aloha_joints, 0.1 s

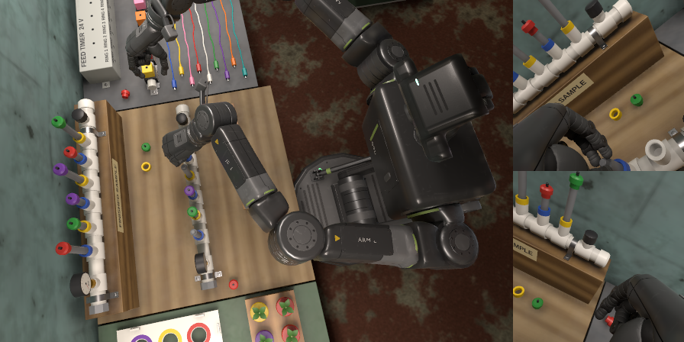R joints 118 56 -92 76 95 -66 26, 634 -338 210, 0 25 -97, 100 -1 0, 25, tips 16 19 124, 15 75 125, 6 44 74, -10 41 66, -21 39 59. L joints 110 -8 -93 64 65 -79 75, 595 -143 121, 1 0 -100, -100 0 -1, 4, tips 15 -37 125, 24 -56 125, 6 -56 124, -10 -40 66, -21 -39 59. Torso joints 181. Base. Camera 464 193 991, -6 -27 -96, -98 19 0
[1.922, -0.147, -1.624, 1.111, 1.136, -1.387, 1.317, 0.05, 0.015, -0.037, 0.125, 0.024, -0.056, 0.125, 0.006, -0.056, 0.124, -0.010, -0.040, 0.066, -0.021, -0.039, 0.059, 2.061, 0.973, -1.604, 1.324, 1.653, -1.160, 0.458, 0.26, 0.016, 0.019, 0.124, 0.015, 0.075, 0.125, 0.006, 0.044, 0.074, -0.010, 0.041, 0.066, -0.021, 0.039, 0.059, 0.181, 0.000, 0.000, 0.000]

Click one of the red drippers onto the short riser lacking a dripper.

[1.912, -0.145, -1.629, 1.117, 1.130, -1.382, 1.323, 0.03, 0.015, -0.038, 0.124, 0.024, -0.056, 0.126, 0.006, -0.058, 0.125, -0.010, -0.040, 0.067, -0.021, -0.039, 0.059, 2.061, 0.972, -1.604, 1.323, 1.653, -1.160, 0.457, 0.26, 0.016, 0.019, 0.124, 0.015, 0.075, 0.125, 0.006, 0.044, 0.074, -0.010, 0.041, 0.066, -0.021, 0.039, 0.059, 0.181, 0.000, 0.000, 0.000]
